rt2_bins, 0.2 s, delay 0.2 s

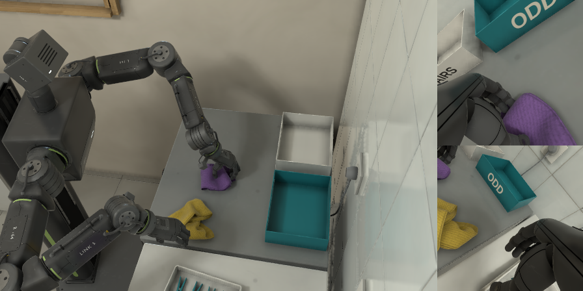R 419 -322 132, 0 0 -100, 99 15 0, 44, tips 12 11 104, 18 67 105, 3 68 106, -10 68 102, -23 70 92. L 553 -34 28, -19 -2 -98, -98 -10 19, 40, tips 13 -13 104, 18 -66 105, 3 -67 105, -11 -65 102, -24 -66 92. Base. Camera 617 -899 1160, -5 66 -75, 100 1 -6

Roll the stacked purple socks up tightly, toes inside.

0 128 128 128 128 128 128 115 128 128 128 128 128 128 128 128 128 128 128 128 128 128 128 126 127 129 128 123 128 163 128 127 128 128 130 128 128 130 128 128 129 128 128 130 128 128 128 128
